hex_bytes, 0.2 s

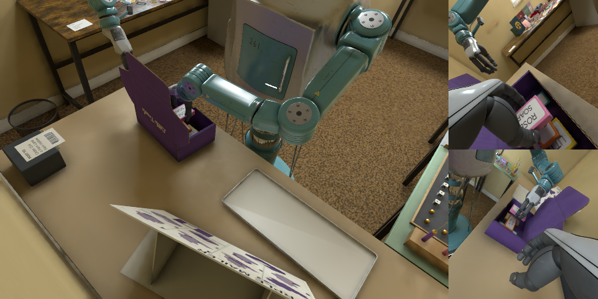R -286 654 909, 0 100 0, 51 0 -86, 26, tips 15 26 125, 21 67 126, 4 68 125. L -91 699 749, 1 100 0, 70 0 -72, 47, tips 16 -14 124, 21 -76 126, 4 -76 125. Base. Camera 790, 6 76 65, 100 -8 0

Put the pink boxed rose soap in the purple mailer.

800800800800800800BAC8008008008008008008008008007FF7F494E800800800A9E800800800800800800800800800800800800
